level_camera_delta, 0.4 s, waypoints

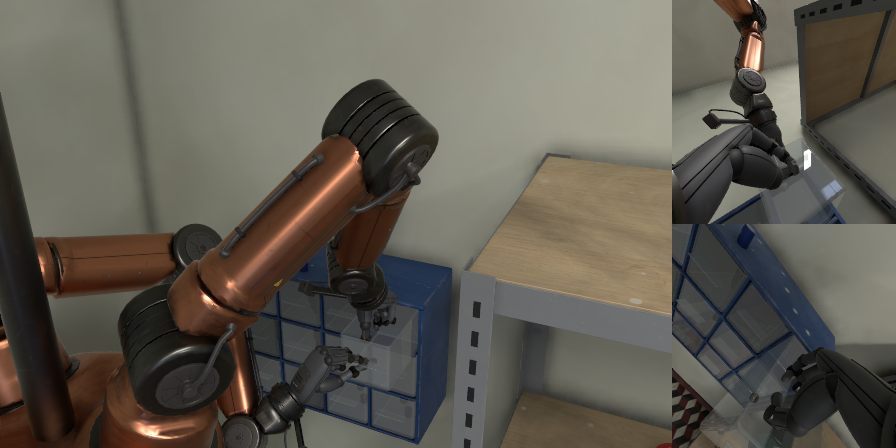R 49 628 953, 0 100 0, 47 0 89, 9, tips 14 24 90, 15 54 91, 6 37 56, -9 34 50. L 25 636 883, 90 13 42, -12 99 -5, 0, tips 13 -35 104, 14 -44 105, 6 -38 52, -8 -36 47. Camera 1838, -1 40 91, 100 2 0

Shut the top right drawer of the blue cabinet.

R502415495500500500499t500500500i500501500m500500506r500500505 L510500522500500500500t506462473i509537469m500501500r500501501
